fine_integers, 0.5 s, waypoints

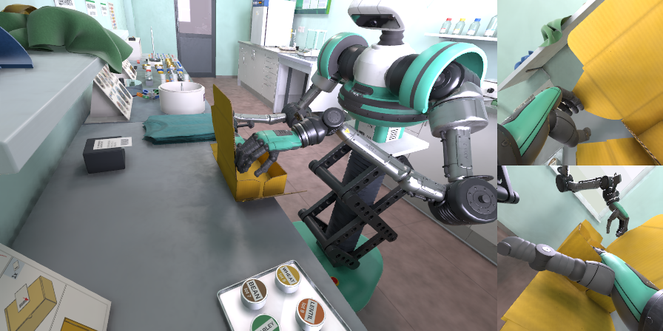R 478 -108 771, 9 45 -89, -7 89 44, 96, tips 122 1 32, 26 142 100, 4 153 102, -18 145 97, -39 122 87. L 542 167 931, 48 -4 -88, -88 8 -48, 38, tips 15 -20 124, 21 -72 125, 4 -74 125, -13 -75 122, -28 -76 109. Base. Camera 733 662 1244, -31 -81 -50, -95 32 7
47778,-10805,77103,-793,29589,6986,9600,12199,83,3169,2611,14164,9954,410,15314,10222,-1793,14452,9736,-3943,12196,8674,54176,16737,93085,-18602,20336,-5101,3797,1476,-2008,12416,2066,-7235,12486,428,-7375,12522,-1261,-7453,12155,-2755,-7634,10894,0,0,0

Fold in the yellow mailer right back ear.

47507,-10713,75386,-656,29925,7337,9600,12166,105,3148,2628,14246,9787,400,15271,10225,-1798,14463,9724,-3943,12261,8549,55942,16758,92950,-18455,20473,-5170,3953,1492,-1964,12410,2165,-7436,12585,425,-7431,12497,-1263,-7441,12154,-2749,-7609,10900,0,18,0
